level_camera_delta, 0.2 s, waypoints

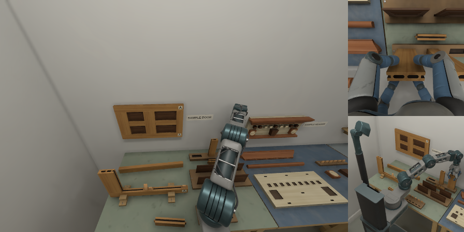R 413 606 645, 0 100 0, -75 0 66, 48, tips 0 -33 157, 36 0 157, 0 34 157, -34 0 157. Base. Camera 784, 0 52 86, 100 0 0

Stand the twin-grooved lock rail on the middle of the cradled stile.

R500500500500500500485t500508500i494500500m500492500r508500500 B500500500
